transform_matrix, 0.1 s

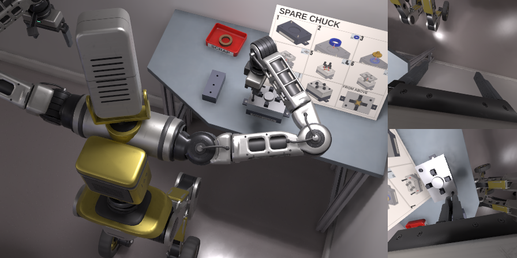R 342 -308 141, 0 0 -100, -99 16 0, 4. L 278 352 234, 0 0 -100, 0 100 0, 110. Base. Camera -487 -399 1408, 44 17 -88, 31 -95 -2
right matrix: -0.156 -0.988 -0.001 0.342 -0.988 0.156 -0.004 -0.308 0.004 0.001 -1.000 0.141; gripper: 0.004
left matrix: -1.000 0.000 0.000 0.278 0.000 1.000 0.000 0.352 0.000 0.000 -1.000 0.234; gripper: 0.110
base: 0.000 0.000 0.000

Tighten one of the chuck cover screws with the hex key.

right matrix: 0.314 -0.949 0.001 0.345 -0.949 -0.314 -0.003 -0.308 0.003 0.000 -1.000 0.141; gripper: 0.000
